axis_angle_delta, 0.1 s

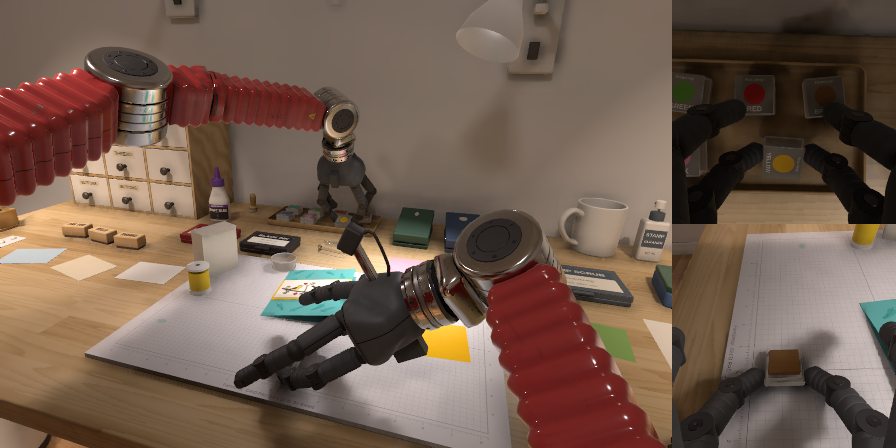R 450 229 35, -59 60 -53, 71 70 0, 126, tips 18 -76 146, 18 74 147, -18 23 150, -18 -23 150. L 731 617 38, 31 31 -90, 71 -70 0, 52, tips 18 34 146, 18 -34 146, -18 -22 150, -18 22 150. Camera 318 -121 305, 44 83 -33, 89 -46 2

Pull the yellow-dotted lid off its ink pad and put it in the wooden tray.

right position: 0.0 0.0 -0.1; thumb: 0.0 -0.2 0.0; index: 0.0 0.0 0.0; middle: 0.0 0.7 -0.2; ring: 0.0 -0.7 -0.2
left position: 0.3 0.3 -0.6; rotation: -0.15 -0.97 -0.17 0.1; gripper: 5.2; thumb: 0.0 0.0 0.0; index: 0.0 0.1 0.0; middle: 0.0 1.2 -0.3; ring: 0.0 -1.2 -0.3
